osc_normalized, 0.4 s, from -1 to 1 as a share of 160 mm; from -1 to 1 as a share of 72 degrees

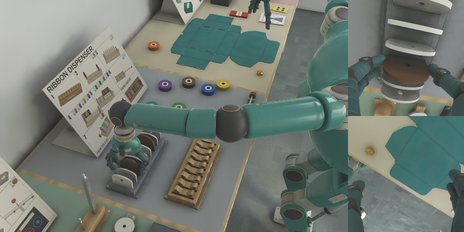R 379 -401 983, 0 0 -100, 57 -82 -1, 126, tips 0 -75 146, 12 74 147, -12 74 147. L 654 424 837, 1 -1 -100, -100 -8 -1, 71, tips 0 42 144, 12 -39 146, -12 -53 147. Base. Camera 284 1079 1750, 23 -69 -68, -95 -31 -1

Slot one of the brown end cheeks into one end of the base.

[0.000, 0.000, 0.000, 0.000, 0.000, 0.000, -1.00, 0.000, 0.000, 0.000, 0.000, 0.000, 0.000, 0.000, 0.000, 0.000, -0.004, -0.002, 0.176, 0.000, 0.000, 0.007, 0.11, 0.000, 0.000, 0.000, 0.000, 0.000, 0.000, 0.000, 0.000, 0.000, 0.000, 0.000, 0.000]
